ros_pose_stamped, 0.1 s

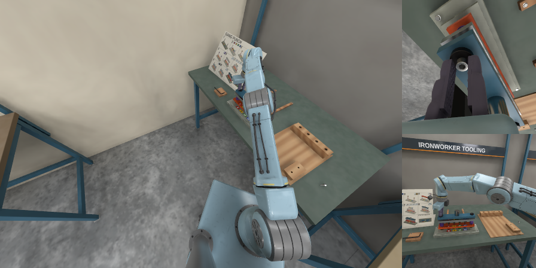R 763 221 148, 9 3 -100, 53 -85 2, 16. Camera 5 210 700, 51 20 -84, 36 -93 0
pose: {position: {x: 0.7634, y: 0.2212, z: 0.1481}, orientation: {x: -0.960, y: -0.275, z: -0.048, w: 0.001}}
gripper: {position: 0.0161}

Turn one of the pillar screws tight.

pose: {position: {x: 0.7652, y: 0.2194, z: 0.1492}, orientation: {x: -0.949, y: -0.311, z: -0.049, w: -0.002}}
gripper: {position: 0.0265}
